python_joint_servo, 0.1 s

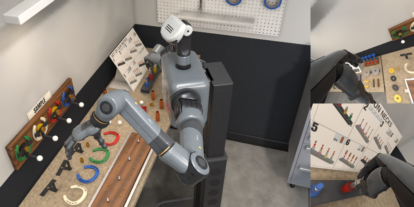R joints -42 30 42 93 27 -46 24, 112 -772 985, -9 -11 -99, 47 -88 6, 11, tips 17 31 124, 25 60 125, 6 59 125, -14 42 56. L joints 14 85 27 123 86 -96 34, 472 380 1430, 0 0 -100, -100 0 0, 96, tips 17 13 122, 29 -106 123, 6 -107 125, -18 -107 121. Torso joints 857. Base. Camera 333 1279 2318, -9 -77 -63, -99 14 -3
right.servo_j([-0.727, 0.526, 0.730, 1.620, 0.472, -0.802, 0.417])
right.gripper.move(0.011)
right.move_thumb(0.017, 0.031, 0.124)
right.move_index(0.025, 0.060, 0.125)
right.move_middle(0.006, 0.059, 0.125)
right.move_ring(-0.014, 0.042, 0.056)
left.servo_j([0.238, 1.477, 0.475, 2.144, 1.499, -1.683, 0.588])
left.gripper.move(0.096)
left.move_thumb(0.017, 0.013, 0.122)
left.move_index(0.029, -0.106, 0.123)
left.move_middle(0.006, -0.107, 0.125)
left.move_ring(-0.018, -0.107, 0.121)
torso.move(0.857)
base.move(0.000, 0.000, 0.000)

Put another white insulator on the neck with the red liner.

right.servo_j([-0.721, 0.523, 0.725, 1.608, 0.468, -0.794, 0.415])
right.gripper.move(0.000)
right.move_thumb(0.017, 0.042, 0.121)
right.move_index(0.025, 0.055, 0.123)
right.move_middle(0.006, 0.050, 0.121)
right.move_ring(-0.013, 0.042, 0.057)
